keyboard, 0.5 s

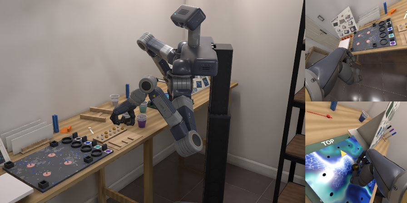R 133 893 2317, 1 100 0, 27 0 96, 17, tips 17 25 106, 18 69 107, 6 44 69, -10 41 60, -22 40 55. L -129 660 1388, 0 100 0, 99 0 -12, 15, tips 17 -26 107, 17 -68 108, 6 -44 74, -10 -40 66, -21 -39 60. Base. Camera 934, 0 36 93, 100 0 0

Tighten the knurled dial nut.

R> a4 w2 q61 x1 middle 0 -1 3 ring 0 0 4 little 1 -1 3 L> a1
